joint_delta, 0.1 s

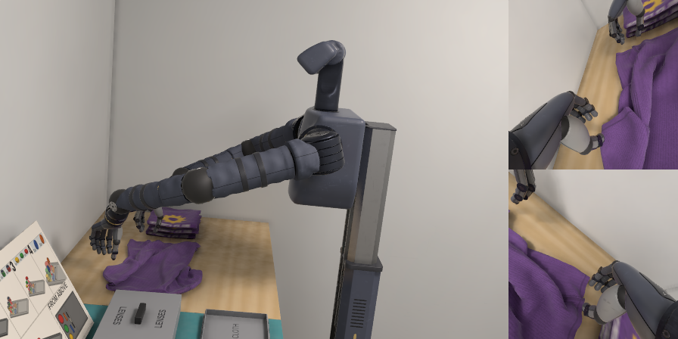R joints 55 46 -78 89 35 -50 55, 604 -240 858, 1 0 -100, 100 5 1, 33, tips 15 23 124, 21 71 125, 4 71 125, -13 71 122, -27 73 109. L joints 72 16 -98 52 100 -34 -25, 665 41 864, 0 0 -100, -60 80 0, 34, tips 15 -22 124, 21 -71 126, 4 -71 126, -12 -72 121, -27 -73 109. Torso joints 774. Base. Camera 228 1734 1536, 1 -98 -21, -100 -3 9

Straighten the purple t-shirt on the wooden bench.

R498498500497498503500497t500503500i500497500m500497500r500497500l500497500 L497496502492501500495498t500498500i500502500m500501500r500502500l500502500 B500500500
